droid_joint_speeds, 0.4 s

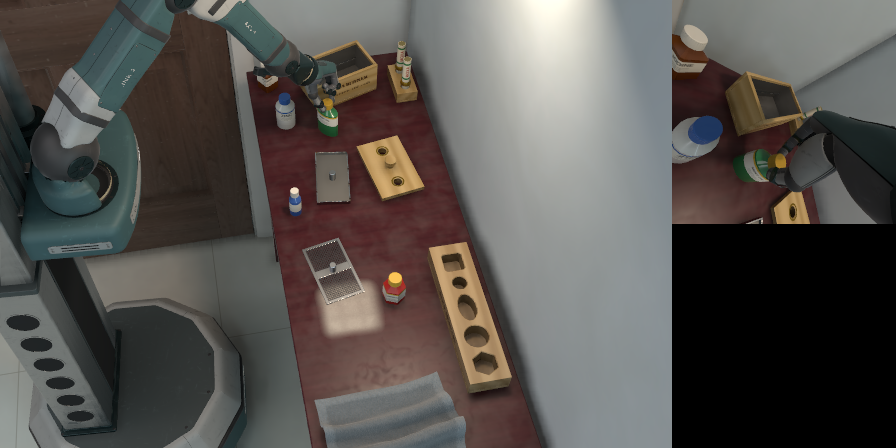R joints -34 43 107 -9 -21, 547 327 874, 18 -14 -97, 64 77 0, 10, tips 16 28 124, 15 63 125, 6 44 69. Torso joints 661. Base. Camera 429 -1009 2255, 6 58 -81, 99 -10 0

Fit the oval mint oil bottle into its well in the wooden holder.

[-0.06, 0.00, 0.20, -0.48, -0.84, 1.00, 0.000, 0.000, 0.000, 0.000, 0.000, 0.000, 0.000, 0.000, 0.000, 0.000, 0.000, 0.000, 0.000]
